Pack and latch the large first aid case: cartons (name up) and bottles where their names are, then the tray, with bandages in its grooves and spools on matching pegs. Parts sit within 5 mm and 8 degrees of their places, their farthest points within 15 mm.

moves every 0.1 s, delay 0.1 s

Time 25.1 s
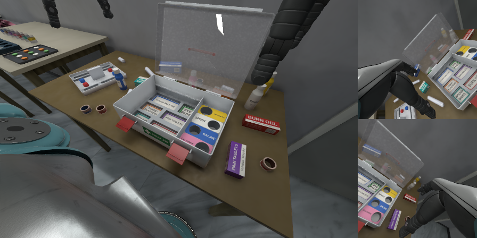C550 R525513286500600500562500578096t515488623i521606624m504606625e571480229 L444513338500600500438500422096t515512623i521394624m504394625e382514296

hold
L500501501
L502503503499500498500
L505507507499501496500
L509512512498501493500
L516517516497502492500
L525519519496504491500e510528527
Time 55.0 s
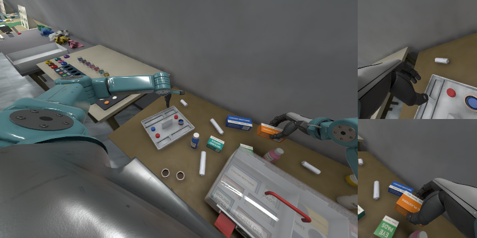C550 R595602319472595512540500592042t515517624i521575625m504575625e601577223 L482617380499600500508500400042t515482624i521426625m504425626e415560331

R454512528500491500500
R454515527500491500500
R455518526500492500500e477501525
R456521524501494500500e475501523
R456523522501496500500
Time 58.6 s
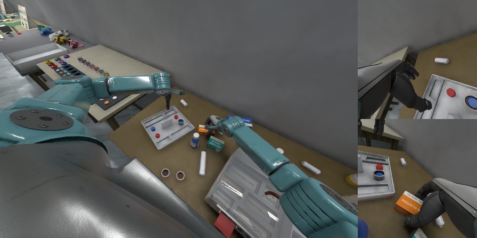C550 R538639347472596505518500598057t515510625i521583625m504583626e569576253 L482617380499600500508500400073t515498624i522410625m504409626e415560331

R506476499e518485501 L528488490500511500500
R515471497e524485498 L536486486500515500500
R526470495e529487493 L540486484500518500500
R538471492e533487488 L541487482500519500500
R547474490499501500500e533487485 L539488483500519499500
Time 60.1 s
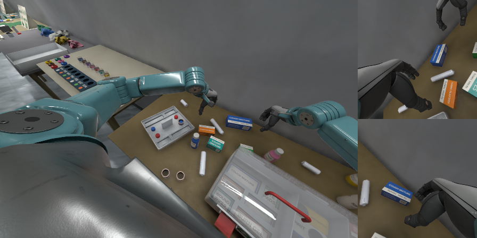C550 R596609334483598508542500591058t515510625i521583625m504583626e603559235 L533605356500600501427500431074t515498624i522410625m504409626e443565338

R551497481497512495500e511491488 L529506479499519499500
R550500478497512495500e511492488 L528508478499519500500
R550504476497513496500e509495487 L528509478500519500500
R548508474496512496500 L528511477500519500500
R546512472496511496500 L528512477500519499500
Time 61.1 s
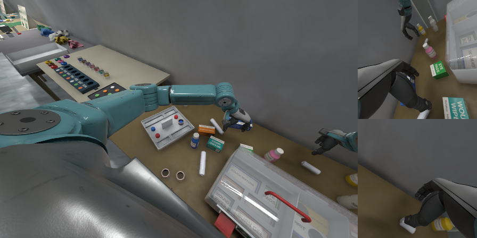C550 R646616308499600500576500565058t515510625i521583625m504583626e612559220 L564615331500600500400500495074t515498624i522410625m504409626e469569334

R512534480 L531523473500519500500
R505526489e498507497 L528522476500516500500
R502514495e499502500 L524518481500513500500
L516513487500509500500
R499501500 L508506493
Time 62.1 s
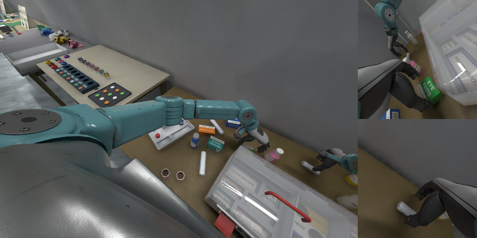C550 R654633296500600500577500564058t515510625i521583625m504583626e612564215 L582629315500600500406500533074t515498624i522410625m504409626e490573322

L499519500
L499522499
L500518500501500500500
L500510500
hold
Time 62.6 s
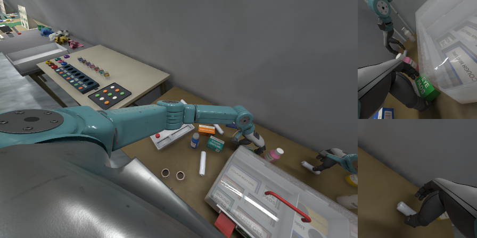C550 R654633296500600500577500564058t515510625i521583625m504583626e612564215 L582637315500600500406500533074t515498624i522410625m504409626e490576319

hold
Lt501497500i500503500m500502500
Lt501495500i500505500m500505500
Li500505500
Lt500495500i500505500m500505499
Lt500495500i500505500m500505499
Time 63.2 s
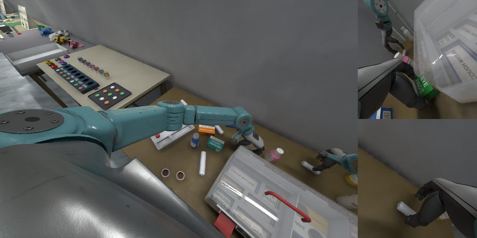C550 R654633296500600500577500564058t515510625i521583625m504583626e612564215 L582638315500600501406500533065t515494624i521414625m504413626e490576319

L500501500i500505500m500505500
Lt500496500i500505500m500505500
Lt499500500i499500500m500500501
Lt500496500i500502500m501500500
Lt500491500i500505500m500501500
L500498500t501488499i500507499m500503499
L499490501500499501500t501490499
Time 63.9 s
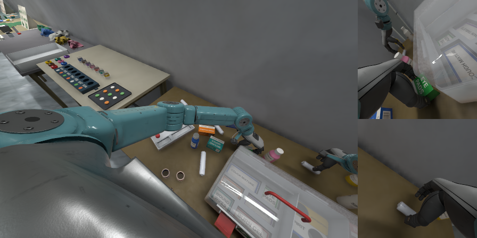C550 R654633296500600500577500564058t515510625i521583625m504583626e612564215 L582638315500600500406500533056t515489625i521419625m504418626e490576318

L498479503500497500500t501489499i500508499m500505499
L494469509500493500500
L487463518500488500500
L479463526499484500500e472485526
L473467532499482500500
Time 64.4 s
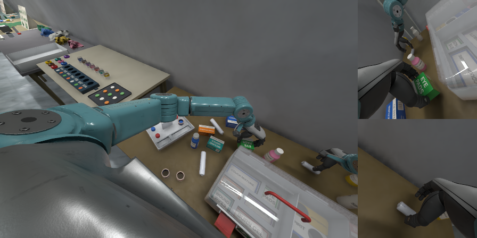C550 R654633296500600500577500564058t515510625i521583625m504583626e612564215 L578624321500600501402500520054t515488624i522420625m504419625e485572325

L469474534500481501500
L467480535500480501500
L467488535500480500500
L467494535500480500500
L467500535500480500500
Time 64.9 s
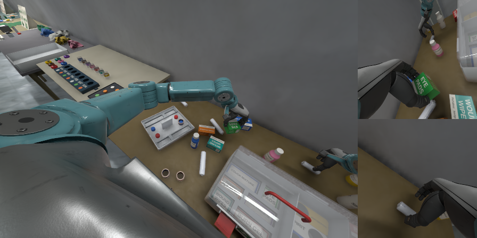C550 R654633296500600500577500564058t515510625i521583625m504583626e612564214 L561613339500600500401500485054t515488624i522420625m504419625e467567335

L468503535500480500500
L468509536500481501500e474499503
L469512537500481501500e477499502
L470517538500480500500e480502499
L471520538500480500500
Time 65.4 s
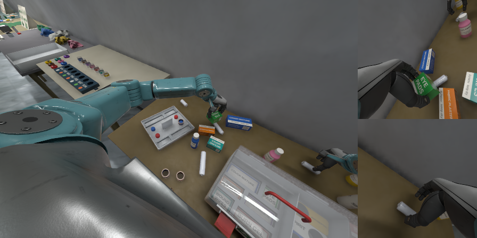C550 R654633296500600500577500564058t515510625i521583625m504583626e612564214 L544617358499600500413499450053t515488624i522420625m504419625e452567337

L472524539500481500500
L474527537500483500500
L479525531501487500500
L486520523501490500500
L493512513
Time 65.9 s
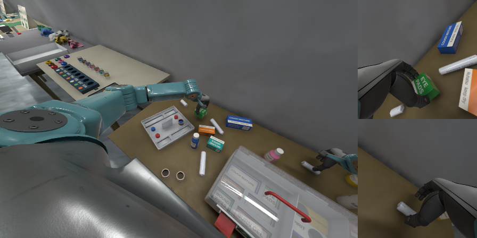C550 R654633296500600500577500564058t515510625i521583625m504583626e612564214 L532628376500600500431500428053t515488624i522420625m504420625e446571335

L497505505500498500500
hold
hold
hold
L501509500500500501500
L502517500
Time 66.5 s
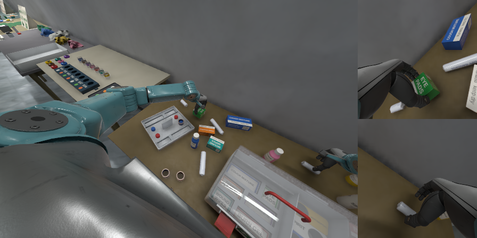C550 R654633296500600500577500564058t515510625i521583625m504583626e612564215 L530632379500600500435500424053t515488624i522420625m504420625e446572335

L501517499
L501511499
L500506500
hold
hold
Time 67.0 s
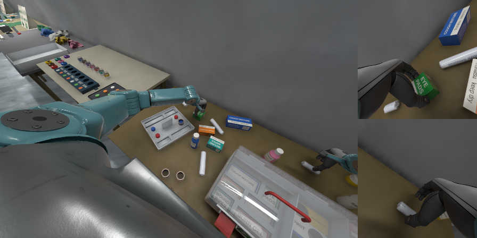C550 R654633296500600500577500564058t515510625i521583625m504583626e612564215 L530638379499600500435499424053t515488624i522420625m504420625e449575334

Lt501492500i499505500m500502500
Lt500497500i500502500m500501500
Lt500501500i500499500m500499500
Lt500501500i500499500m500499500
Lt500502500i500498500m500498500
Lt500502500i500498500m500497500
Lt500505500i500494500m500494500
Lt500505500i500493500m500494500
hold
Lm500498500
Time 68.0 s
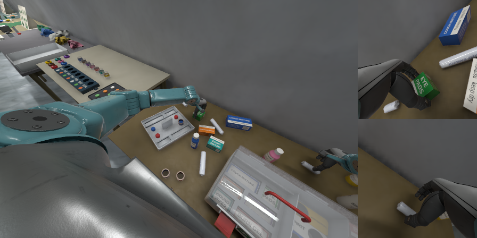C550 R654633296500600500577500564058t515510625i521583625m504583626e612564215 L530638379499600500435499424066t515494624i521413625m504413625e449575333

L500498500
L500490500
L500481500
L500473500
L500467500e495485508
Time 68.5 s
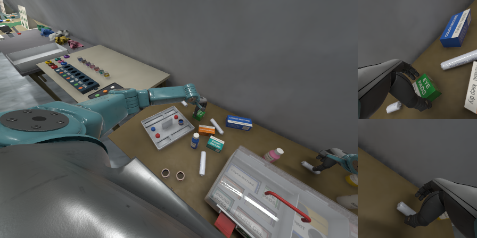C550 R654633296500600500577500564058t515510625i521583625m504583626e612564215 L530634379499600500435499424070t515496624i521411625m504411625e448574334

L500462500e495483509
L500461500e496484508
L500468500e499487506
L500478500
L500489500
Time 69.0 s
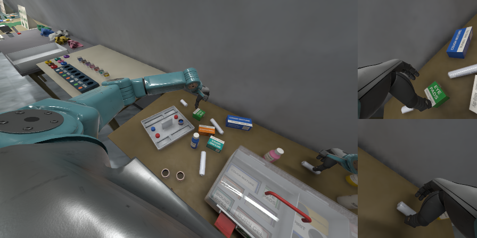C550 R654633296500600500577500564058t515510625i521583625m504583626e612564214 L530616379499600500435499424070t515496624i521411625m504411625e445566338

hold
hold
hold
R500507499500499500500t500506500i500495500m500495500
R500515499
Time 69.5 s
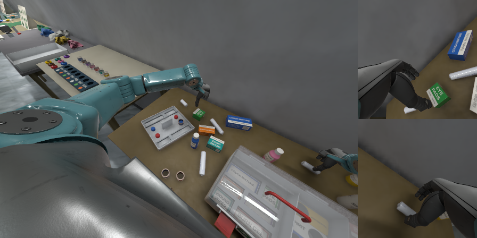C550 R654633296500600500577500564057t515510625i521583625m504583626e612564214 L530613379499600500435499424070t515496624i521411625m504411625e445565338

R500517499500499500500t500506500i500495500m500494500
R500515500t500504500i500495500m500495500
R500514500t500502500i500498500m500498500
R500512500t500512498i500492499m500495499
R500508500t500501500i500499500m500498500
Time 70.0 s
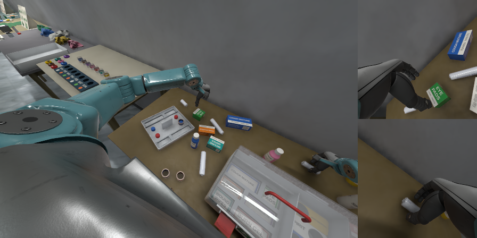C550 R654641296500600500576500565043t516517625i521576625m504576626e609568216 L530613379499600500435499424070t515496624i521411625m504411625e445565338

Rt500509498i500493499m500496499
R500500500t500496500i501502500m500501500
hold
Rt500499501i500499501m500498500
Rt500508501i500491501m500491500
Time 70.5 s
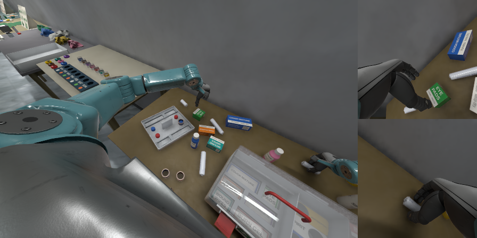C550 R654643296500600500576500565037t515521624i521573625m504573625e609569217 L530613379499600500435499424070t515496624i521411625m504411625e445565338

Rt500502500i500499500m500499500
Rt500504499i500498499m500498499
Rt499503500i500495500m500496500
Ri500496500m500496500
Rt500503500i500496500m500496500
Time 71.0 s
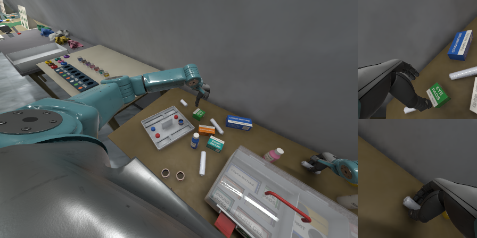C550 R654643296500600500576500565025t515527624i521567625m504568625e609569217 L530613379499600500435499424070t515496624i521411625m504411625e445565338

Rt500501500m501500500
R500498500t500502499i500497499m500499500
R499491500499499500500
R496481499499497500500t500502500i500498500
R489472498499493499500
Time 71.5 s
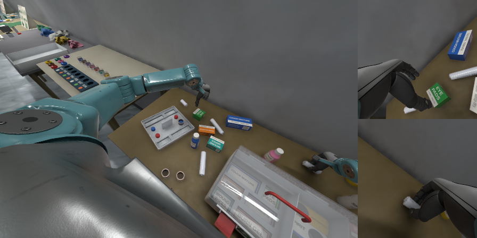C550 R654641296500600499576500565018t515530624i521562625m504564625e609568217 L530613379499600500435499424070t515496624i521411625m504411625e445565338

R482466496499488499500
R476463497499484499500t500502500i500498500m500499500e513480476
R471464498498482499500
R468468499498482498500m500498500
R467472500499481498500t500502500
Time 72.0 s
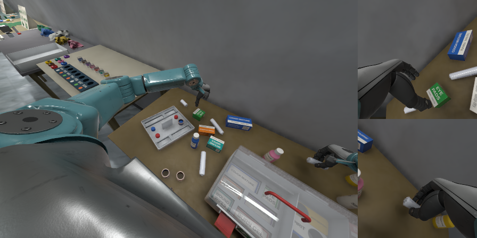C550 R642622295504600498556500583016t515531624i521561625m504564625e615560206 L530613379499600500435499424070t515496624i521411625m504411625e445565338

R465475501499481499500
R464478503499481498500i500499500
R463481503498481498500m500499500
R462482503499481498500
R461482502499482498500
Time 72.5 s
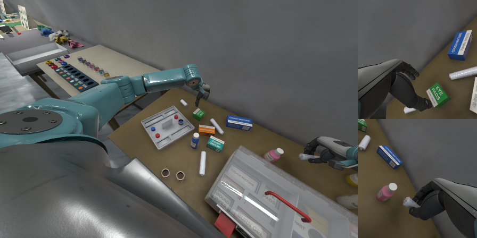C550 R623610296509600498525500597014t515532624i521560625m504562625e617555201 L530613379499600500435499424070t515496624i521411625m504411625e445565338

R459482501499482498500i500499500e502490502
R459480500500482498500
R462480498500484498500
R470483497500488499500m500499500
R479486497500492500500
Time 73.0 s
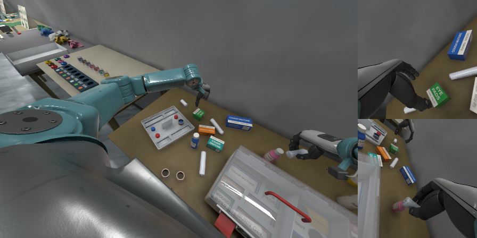C550 R603600296514599501494500600014t515532624i521560626m504562625e618550201 L530613379499600500435499424070t515496624i521411625m504411625e445565338

R490493498
R497497499500499500500i500499500
hold
hold
hold
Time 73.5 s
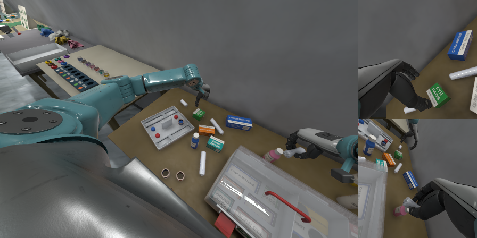C550 R599597295514599501489500599014t515532624i521560626m504561625e619549202 L530613379499600500435499424070t515496624i521411625m504411625e445565338

hold
B498506497
B493518491
B489530485
B485541480
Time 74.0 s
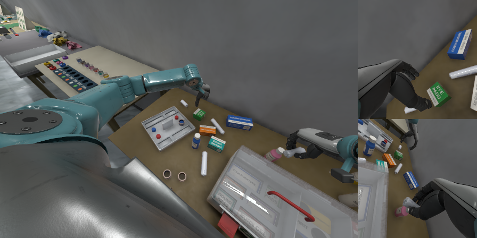C550 R599597295513599502489500599014t515532624i521560626m504561625e617549202 L530613379499600500435499424070t515496624i521411625m504411625e444565338

B482549477
B481555474
B480558472
B480557472
B481554473
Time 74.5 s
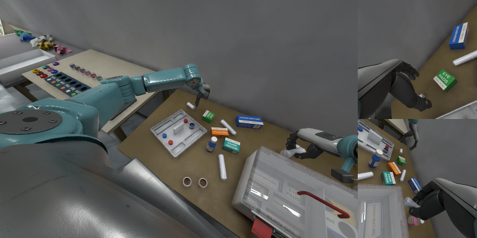C550 R599597295514599502489500599014t515532624i521560626m504561625e622549202 L530613379499600500435499424070t515496624i521411625m504411625e447565337

B483548476
B486540480
L501500500 B489530486
B493518491
hold
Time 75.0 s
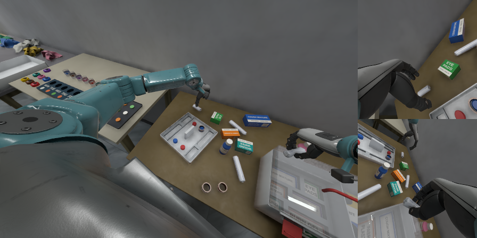C550 R599597295514599501489500599014t515532624i521560626m504561625e620549201 L531613379499600500435499424070t515496624i521411625m504411625e446565338

hold
R502501500
hold
hold
hold
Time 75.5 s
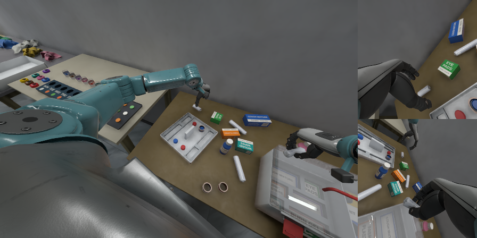C550 R599597295514599501489500599014t515532624i521560626m504561625e619549202 L530613379499600500435499424070t515496624i521411625m504411625e445565338

hold
hold
hold
R490503503
R479506506500498500500
